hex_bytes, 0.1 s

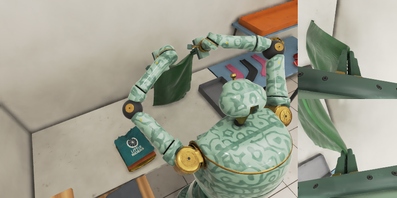R 218 690 956, -28 74 62, -30 -68 67, 3. L -5 680 846, -27 73 62, -30 -68 67, 4. Base. Camera 1914, -5 75 66, 100 6 0

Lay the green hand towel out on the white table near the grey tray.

7E775B7F0849806813FF080F7687E584E806809F13800800800
